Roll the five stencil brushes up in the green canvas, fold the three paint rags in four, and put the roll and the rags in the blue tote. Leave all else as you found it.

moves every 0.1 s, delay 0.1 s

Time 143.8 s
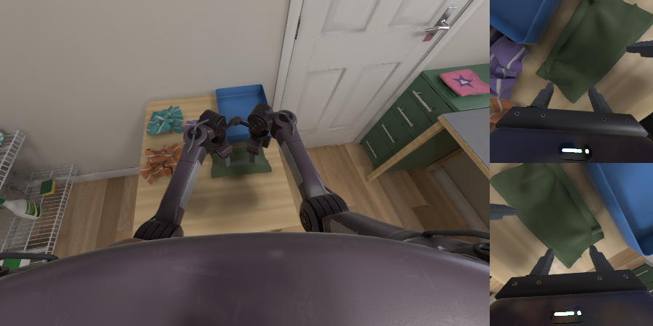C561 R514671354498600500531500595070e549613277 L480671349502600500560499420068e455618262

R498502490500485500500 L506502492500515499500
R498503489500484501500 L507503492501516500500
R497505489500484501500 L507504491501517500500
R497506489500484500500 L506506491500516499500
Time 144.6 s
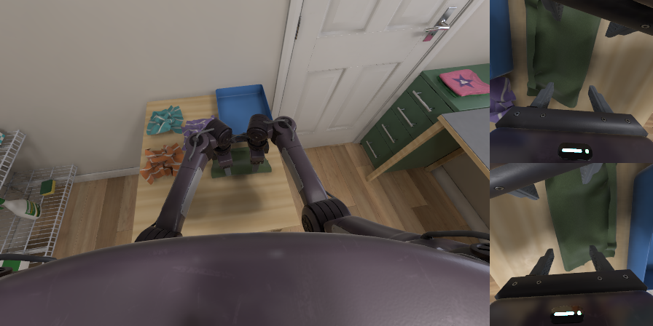C561 R512675347497600499488500599070e550614274 L485675343503600501521500402068e455619258

R499501495500495500500 L502502496500505500500
L501501498500503499500
R500500499
L500499499500500500500
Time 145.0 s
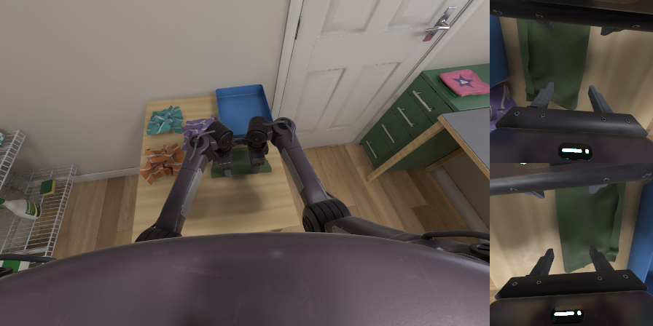C561 R511676346497600499484500599070e550615274 L485676342504600500516500401068e455619258

hold
hold
hold
R500500498 L499501499
R500502498 L499503499
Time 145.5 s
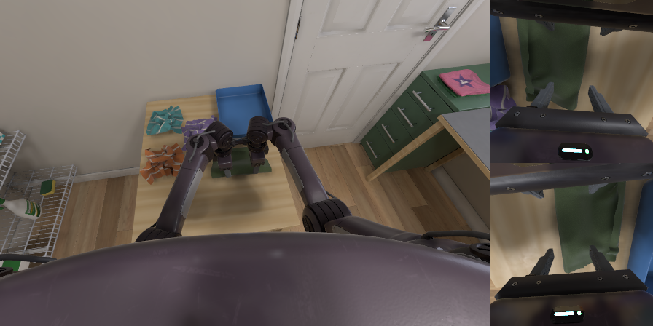C561 R511676346497600499484500599070e550615274 L485676342504600501516500401068e455619258

R500505499 L500505499
R501507500 L500507499
R500509499 L500509499
R499510499 L500510499
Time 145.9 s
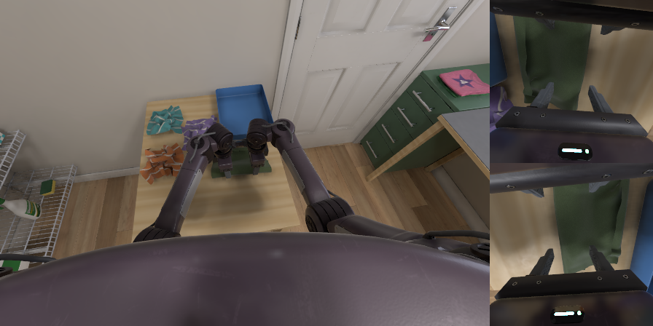C561 R511680346497600499484500599070e553614275 L485680342503600500516500401068e454619258

R500510499 L500510499
R501510499 L500510499
R500509499 L500509499
R500508499 L500508499
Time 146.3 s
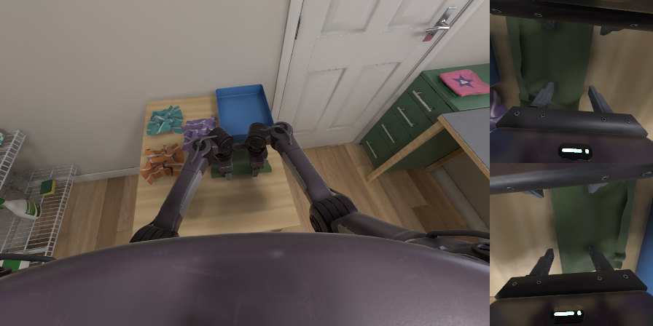C561 R511685346497600499484500599070e555614276 L485685342504600500516500401068e452619259

R500506499 L500505500
R500503499 L500503500
L500501499
hold
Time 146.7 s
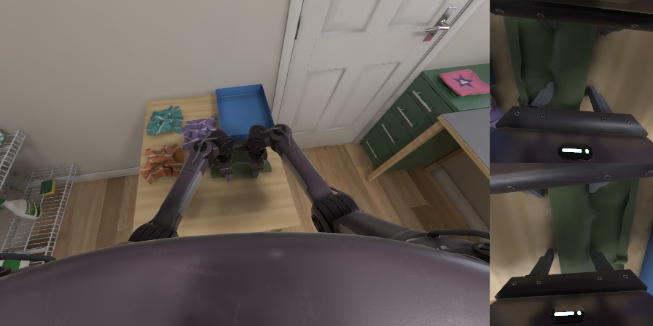C561 R511686347497600499484500599070e556614277 L485686342504600501516500401068e452619260

hold
R500499498501500500497 L500499499500500500497
hold
hold
hold
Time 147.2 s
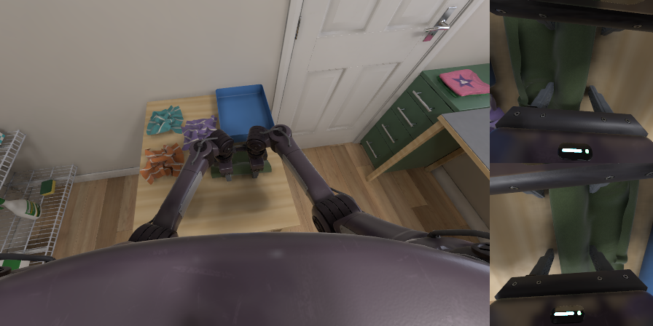C561 R511686346497600500484499599067e556614276 L485686343504600500516500401065e452619260

R500500499500500500497 L500500499500500500497
hold
R500499499500500500497 L500499499500500500497
hold
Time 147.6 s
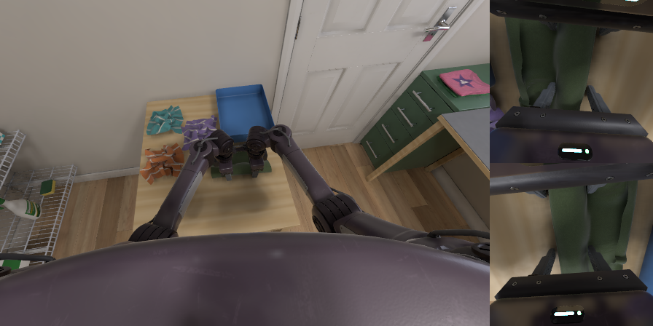C561 R511687346497600500484500599061e556614276 L485687342503600500516500401059e452619260

R500499499500500500497 L500499499500500500497
hold
R500499499500500500497 L500499499501500500497
hold
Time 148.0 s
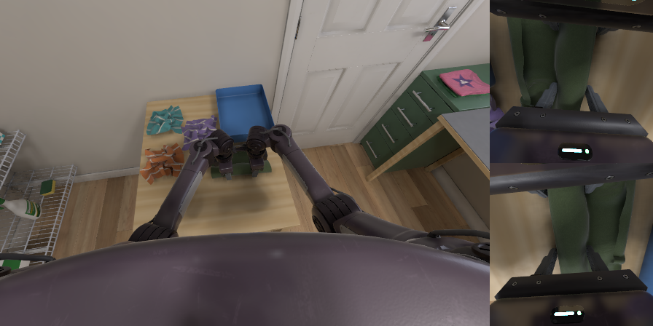C561 R511687346497600500484500599055e556614276 L485686343503600501516500401053e452619260

R500499499500500500497 L500500498500500500497
hold
R500499499500500500497 L500499499500500500497
hold
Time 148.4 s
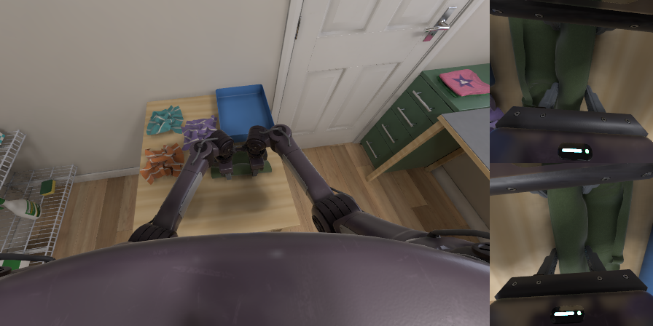C561 R511687346497600500484500599049e556614276 L485687342503600501516500401047e452619260

R500499499500500500497 L500499499500500500497
hold
R500499499500500500497 L500499499500500500497
hold
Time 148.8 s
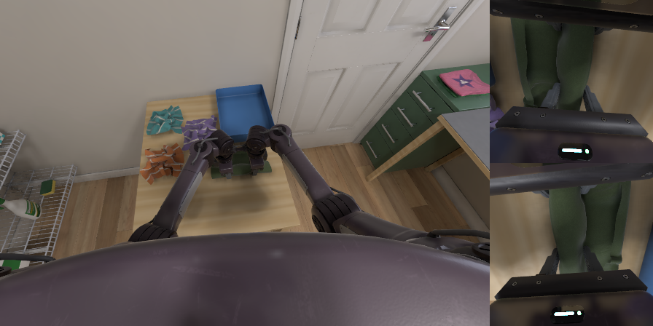C561 R511686346497600500484500599044e556614277 L485686342503600501516500401043e452619260

R500499499500500500497 L500499499500500500497
hold
R500499499500500500497 L500500499500500500497
hold
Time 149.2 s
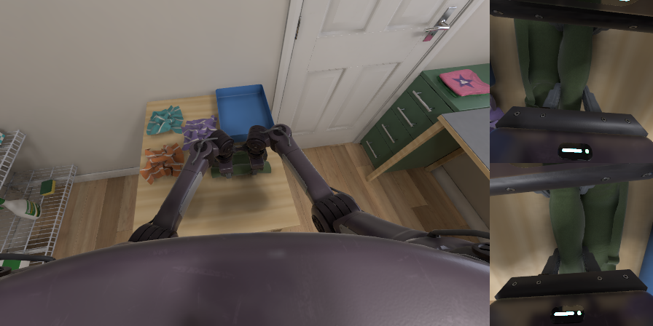C561 R511686347497600500484500599040e556614277 L485686342503600500516500401040e452619260

R500500498500500500497
hold
L499500499500500500497
hold
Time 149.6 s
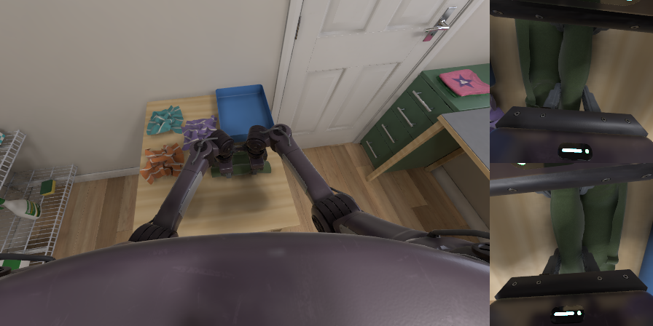C561 R511686347497600500484500599038e556614277 L485686343503600500516500401037e452619260

R500500499500500500497 L500500499500500500497
hold
hold
hold
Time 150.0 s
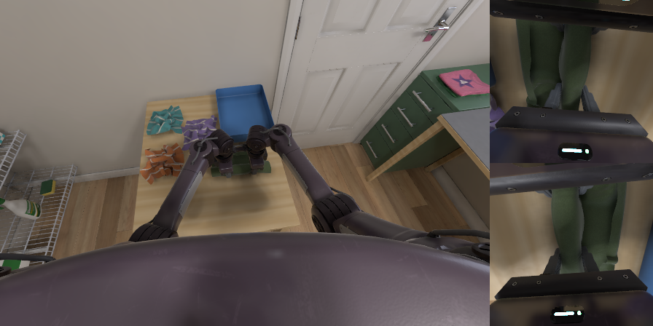C561 R511686347497600500484500599037e556614277 L485686343503600500516500401036e452619260

hold
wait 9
R500501499500500500497
hold
hold
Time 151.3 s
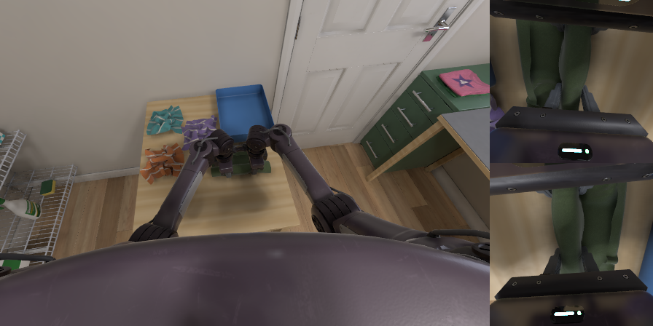C561 R511686347497600499484500599037e556614277 L485686343503600500516500401036e452619260

hold
hold
L499501500500499500497
hold
hold
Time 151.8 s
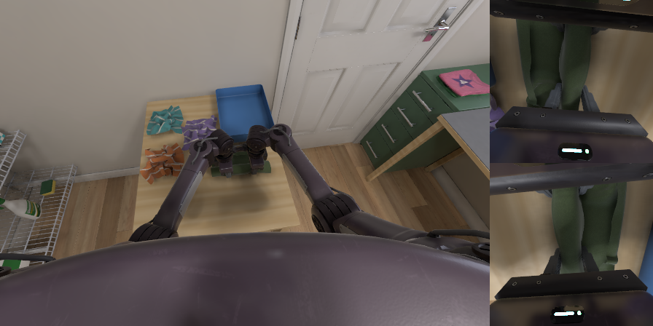C561 R511686347497600500484500599037e556614277 L485686343504600500516500401036e452619260

R500499499501500500500 L500500499501500500500
R500498499 L500498499
R501496499502500500497 L500496499502500500497
R501494499503500500500 L500494499503500501500
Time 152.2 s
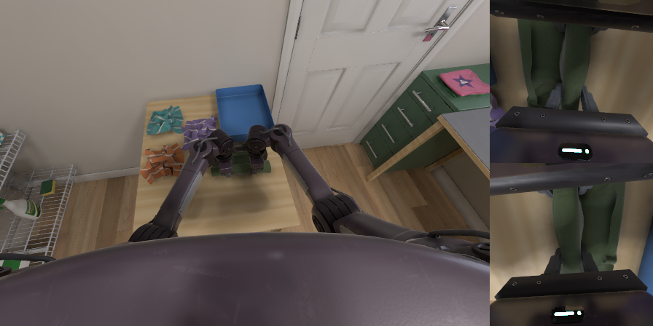C561 R511686347497600501484499599034e557614276 L485685343504600501516501401032e452619259

R500492498503500501497 L500492499504500501497
R500490499504500501500 L499491499504500501500
R500490499505500500497 L499491499505500501497
R500490499505500501500 L500490499505500501500
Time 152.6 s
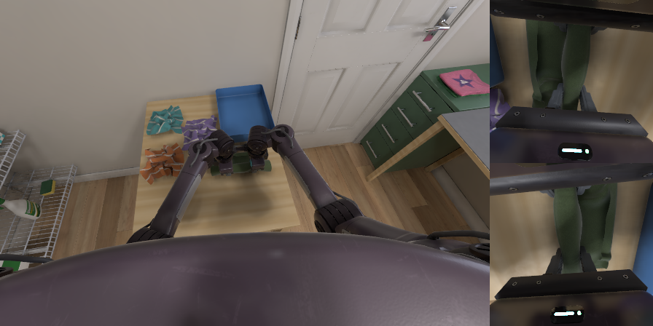C561 R511682346496600506484493598029e559616273 L485682342502600507516507402027e449620256

R500489499507500501497 L500488499507500501497
R501487498510500501500 L500487498510500501500
R501485497512500502497 L500486497512500501497
R500485496513500502500 L500484496513500502500
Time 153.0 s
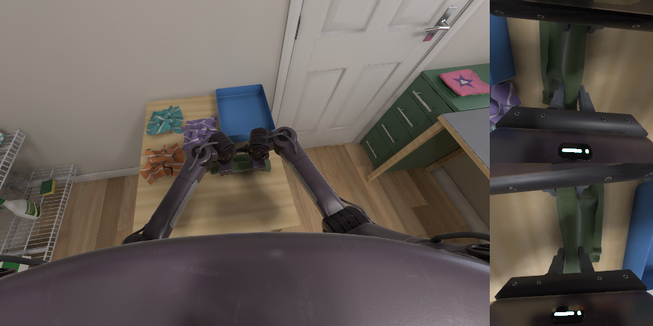C561 R512676346494598521484478596023e567618267 L485677342500598522516522404023e441621252

R500485496514500502497 L501484496514500502497
R500485496514500503500 L501484497514500502500
R500486496513499503497 L501485497513500502500
R500487496512499502500 L501486496512500502500
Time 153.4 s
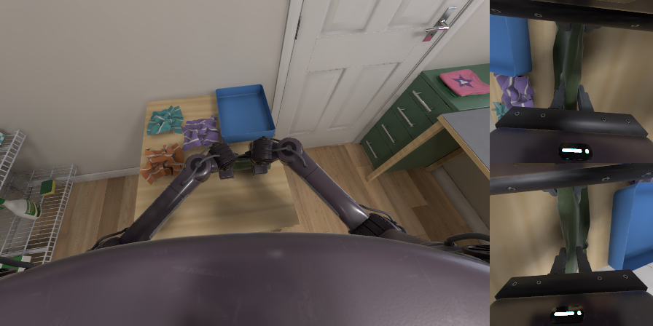C561 R512671345491592539485460591017e583615265 L485671341497592539515539409022e425618253

R500486496512500502497 L501485496512500501497
R500485495513500502500 L501485496513500501500
R501486495512500502500 L501486495512500502500
R501491497507500501500 L500492496507500501500
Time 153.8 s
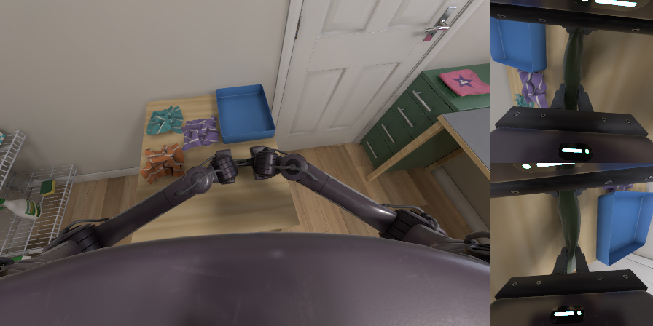C561 R512665343488583555486444582014e597607269 L486665339494583556514556418021e411608263

hold
hold
hold
hold
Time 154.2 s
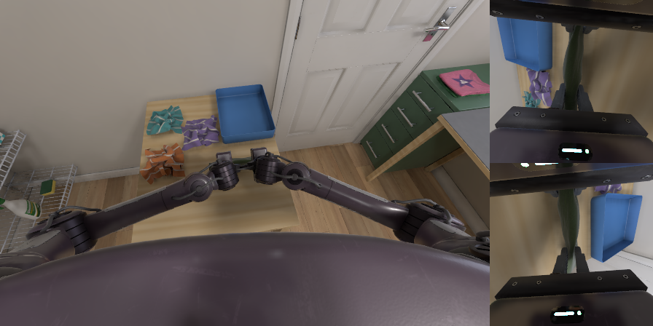C561 R512663343487580558486441579014e598606269 L486663339494581559513559421021e410607263

R500499499 L500499499
hold
hold
hold
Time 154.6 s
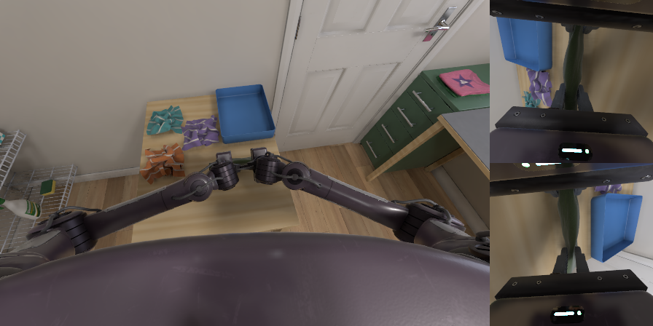C561 R512663343487581558486441579014e598606269 L486663339494581559513559420021e410607263

hold
hold
hold
R500499499500500500497
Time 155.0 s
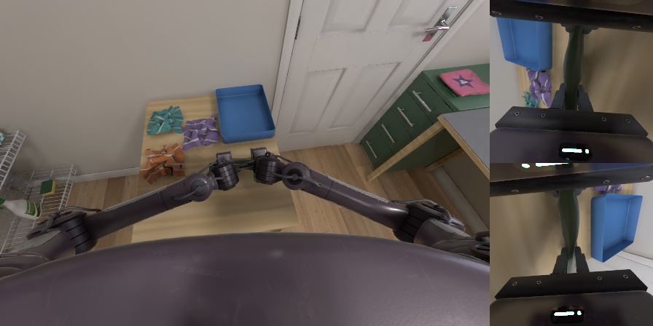C561 R512663343487581558486441579014e598606269 L486663339494581559513559420021e410607263

hold
hold
hold
hold
R500500499500500500497
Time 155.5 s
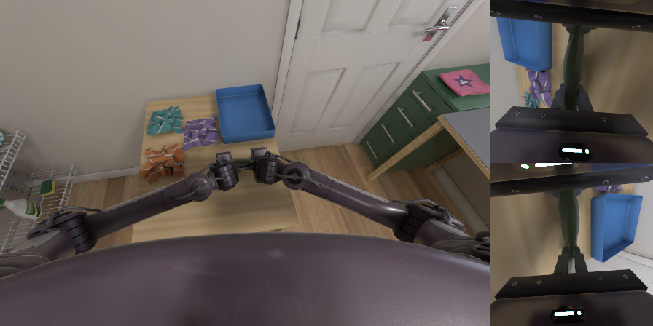C561 R512663343487581558486441580006e598606269 L486664339494581559513559420021e410607263

hold
R500499499501500500497
R500499499
R500500499500500500500
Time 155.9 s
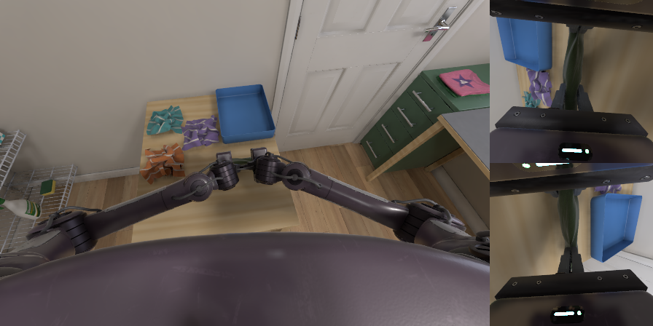C561 R512663343487580558486440579002e598606269 L486663339494581559513559420021e410607263

hold
hold
R500499499500500500507
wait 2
R500500500 L499500500501500500500
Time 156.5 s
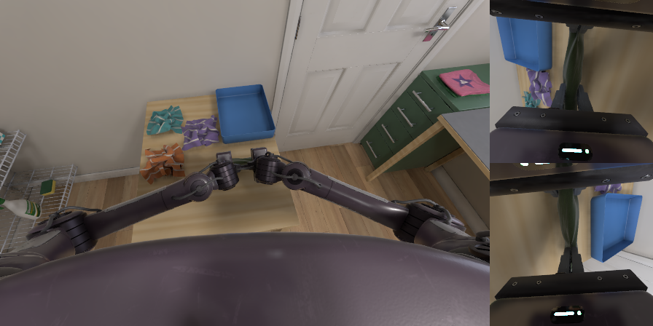C561 R512663343487580558487441579002e598606269 L486663339494581559513559420021e410607263

R499502502501500500500 L499501502
R498504505502500500500 L499503506502500500500
R499505508503500501500 L499505508503500500500
R499506510503500501500 L498506509503500500500
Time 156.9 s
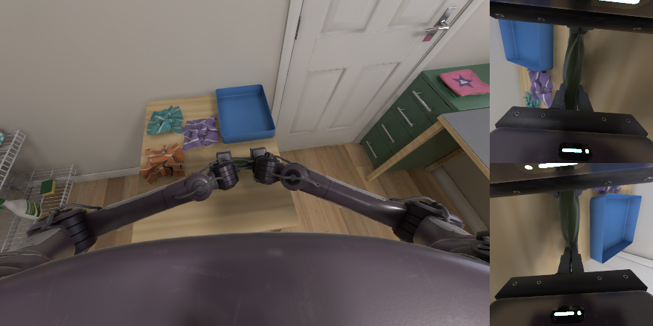C561 R511665345487579560487439578002e598605271 L485665342493579561513561422021e410606266

R499507510503500501500 L498506510503500500500
R498506509503500500500 L498506509503500500497
R498505509503500500500 L498506509503500501500
R498506509503500501500 L498507509503500501500
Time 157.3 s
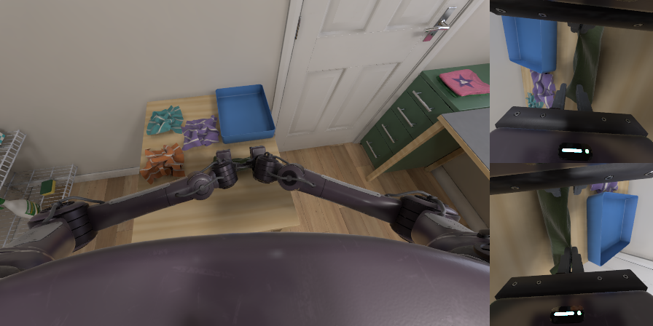C561 R511668350486576563487435575002e596605274 L484668346493576564512565425019e411604269

R498506510 L499506510503500500500
R498506511502500500500 L499506510502500500500
R498506511503500500500 L498506511502500500500
R499504506 L498504507502500500500
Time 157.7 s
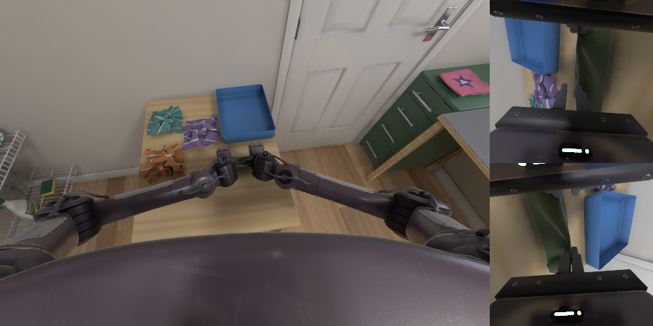C561 R510672355486574566488433573002e593605276 L483671351493574567512567427016e413604271

hold
hold
R500499499
hold
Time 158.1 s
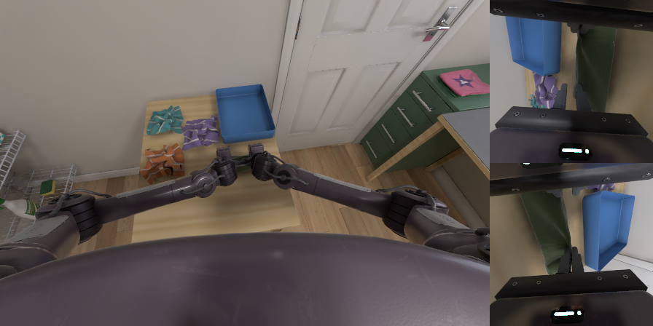C561 R510672356486574566488432573002e593605277 L483672352493573568512568428016e413604272

hold
hold
R500501500499500500500 L499499499499500500500
R500503501497500500500 L498499498497500500500
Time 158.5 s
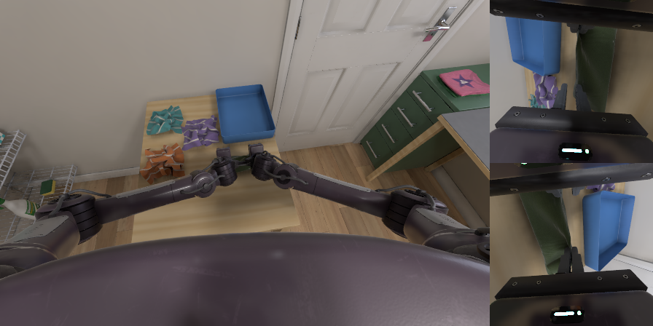C561 R510672356486574566488433573002e593605276 L483672352493574567512568427016e413604271

R500506502495500499500 L496499497494500499500
R499508503494500499500 L494498497492500499500
R499509505493500499500 L493498497491499500500
R499510505492500499500 L493497496491499499500
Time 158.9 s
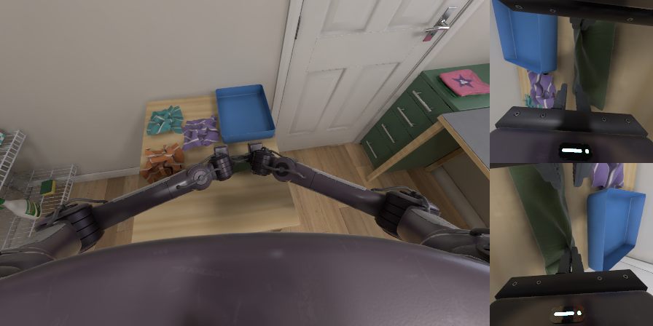C561 R509676358487580559487440579002e589607276 L481671351493581559513559420016e414608266

R499510504492500499500 L494497496491500499500
R500509503493500499500 L494498497492500500500
R500506502495500499500 L495498497494500500500
R500504501496500499500 L496499498496500500500
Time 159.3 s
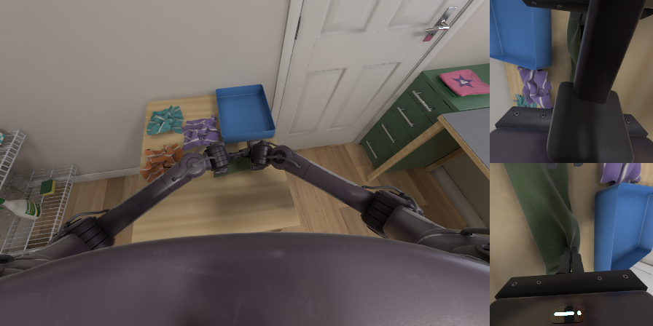C561 R509680360488586550486449585002e583609277 L478670350494588548514548414016e418613260

L498499499498500500500
L500499499
hold
hold
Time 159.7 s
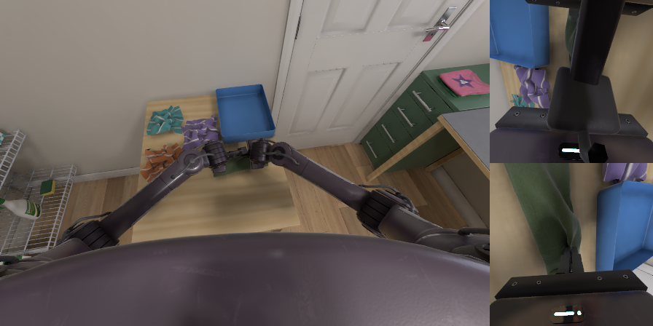C561 R509680360489587549486450586002e582609278 L478670350494588547514547413016e419614259

hold
hold
R501500500
hold
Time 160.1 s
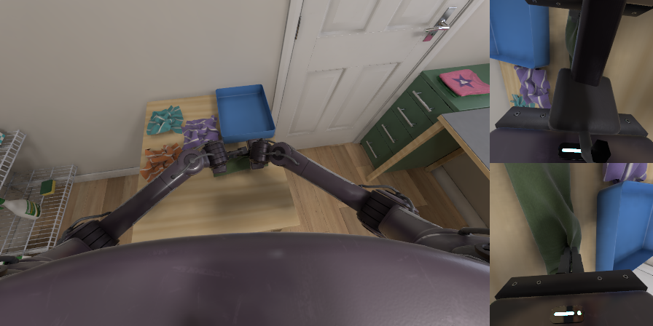C561 R509680360489587549486450586002e582609278 L478670350494588547514547413016e419614259

hold
hold
hold
R500499499500500500528
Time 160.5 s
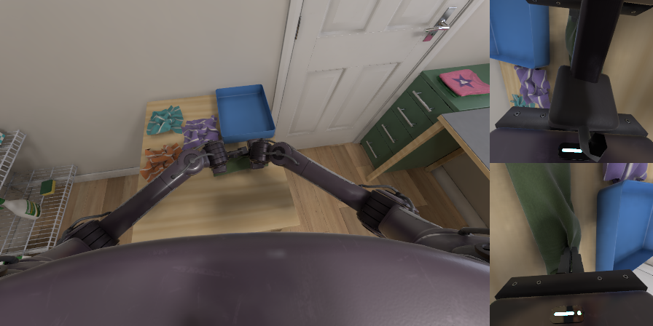C561 R509680360489587549486450586002e582609278 L478670350494588547514547413016e419614259

hold
hold
hold
hold
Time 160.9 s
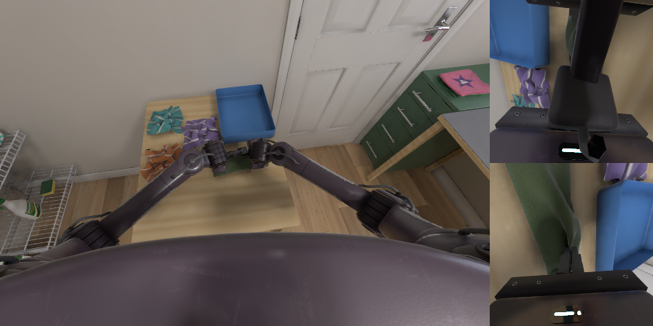C561 R509680360488587549486450586017e582609278 L478670350494588547514547413016e419614259

hold
L500500500
hold
hold
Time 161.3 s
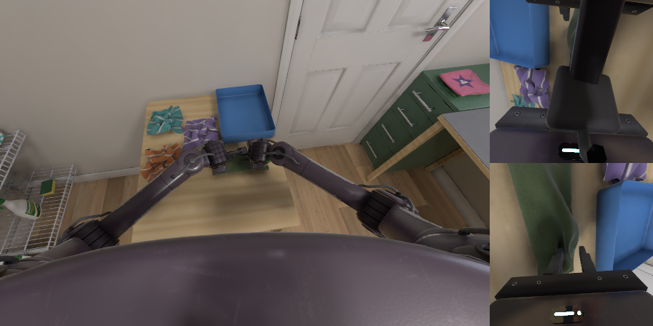C561 R509680360488587549486450586030e582609278 L478670350494588547514547413016e419614260

hold
hold
L500499499499500500540
R501497498499500500500 L499499498498499500540
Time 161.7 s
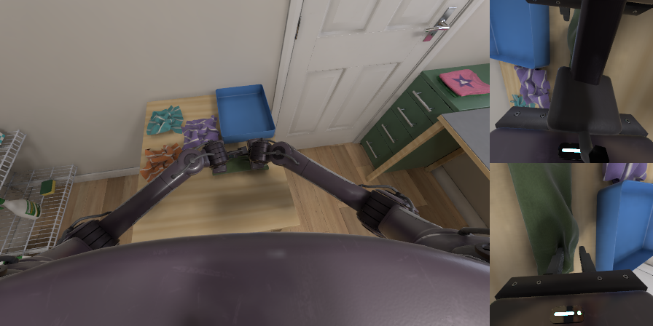C561 R509680360488587548486450586030e582609278 L478670350494588546514547413016e420614260

R502493497497500499500 L497499496496499499540
R503489496495500499500 L494499494492500499540
R504486494494501498500 L492499493489500499540
R505486493492501498500 L492500493488499499534
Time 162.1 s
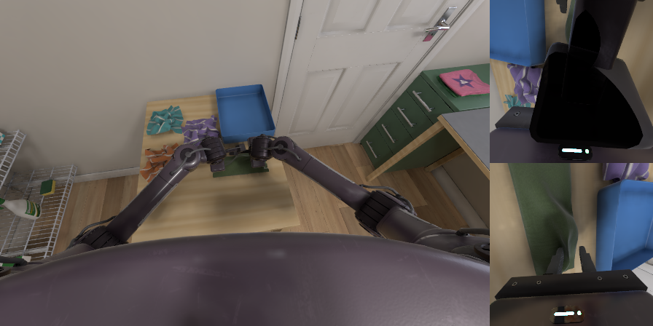C561 R511676358490590543485456589030e580611277 L476670348495593536515537408056e428618256

R506488493491500498500 L493500493488499499500
R508492492490500498500 L495500493489500499500
R509494493489501497500 L496500494489500499500
R512496493487501496500 L497500495489500499500
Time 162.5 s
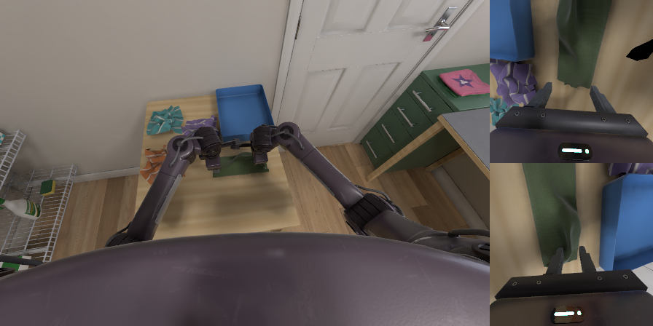C561 R514672355495596526485473595030e572613276 L473671345497598517516517403075e442621255

R513496492485500497500 L498500495490500499500
R514496492485500497500 L498500495490500499500
R513497492486500497500e465495511 L498500495491500499500
R510498493489500497500e470495507 L499500496493500499500
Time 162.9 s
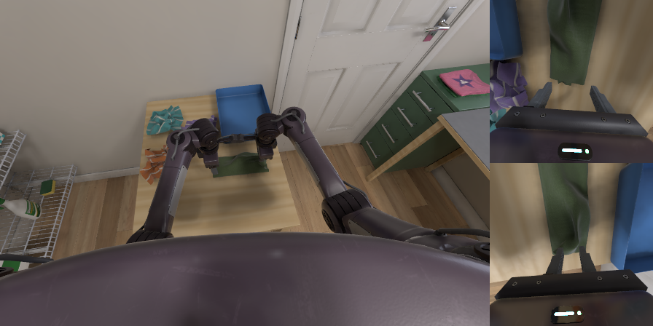C561 R520671353498600507484492598030e558612279 L472671344499600504516504401075e453619258

R506498494492499498500e480495506 L499500497496500499500
R504498497
hold
hold
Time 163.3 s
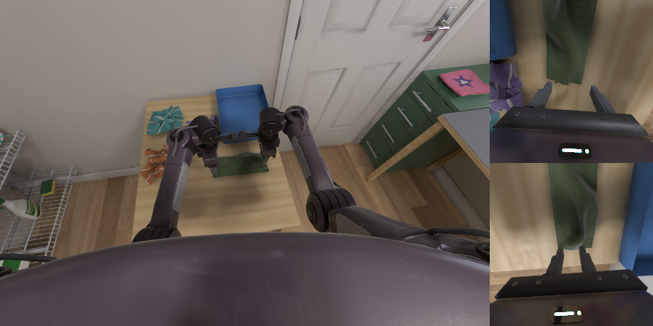C561 R522671352500600500483500599030e553611280 L472671343500600500516500401075e455619259

L500499499
hold
hold
R500498498
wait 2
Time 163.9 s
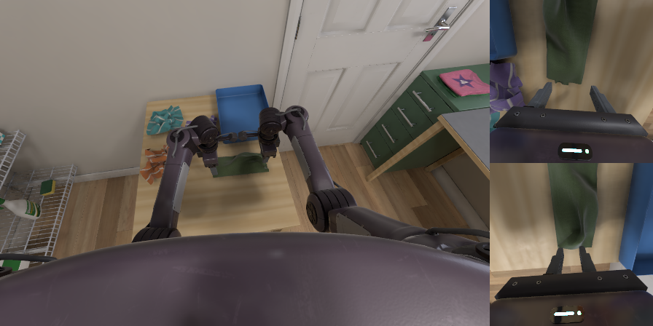C561 R522671351500600500483500599030e552611280 L472671343500600501516501401075e454619259

hold
R497499499500500500497 L502500501499500500497
R494500500 L505501503
R491501502e499499502 L508501507
R489502502500500501500e498500500 L511502509
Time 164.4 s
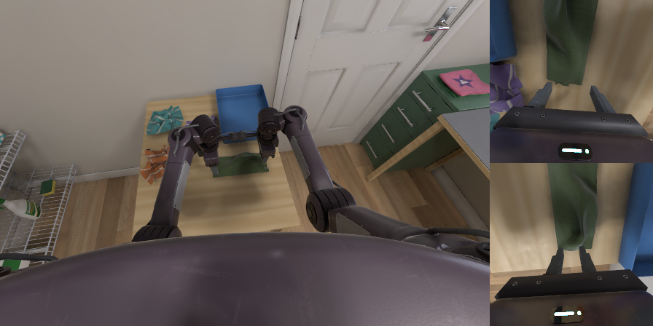C561 R520672352500600500483500599030e552611281 L474672345500600499516499401075e454618262

R486503502e498499502 L513503509501500499500
R486504502500500501497e500496505 L513504509501500499497
R489504502 L510504508
R492503501500500501497 L508504506500500499497
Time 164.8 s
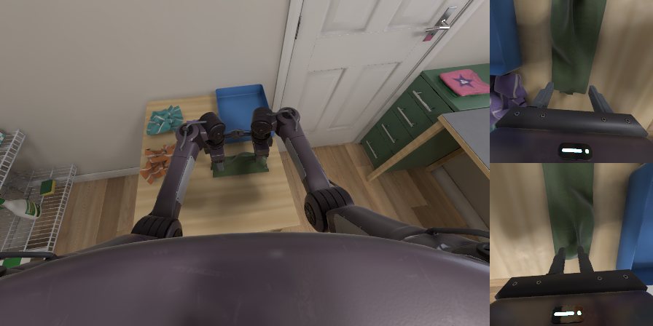C561 R514674353499600499483500599024e551610281 L479674349501600500516500401069e454616267

R494504500 L507505503
R495505499501500501497 L505505501501500499497
R497507499 L504506501
R497507499500500500497 L504507501500500499497
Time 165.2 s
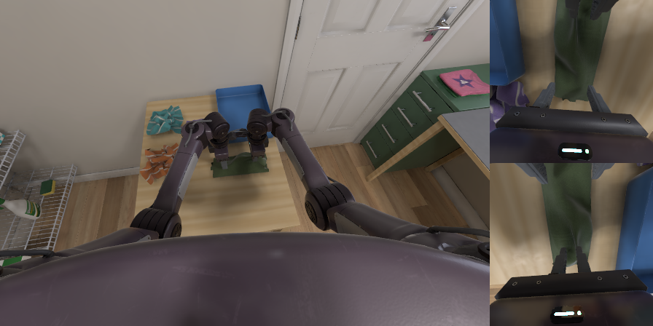C561 R512676354498600500483500599018e552610282 L481676351502600500516500401063e453615268

R498507500 L503507501
R497507500500500501497 L502508500500500500497
R498506499 L502507500
R498505498500500501497 L502505500501500499497
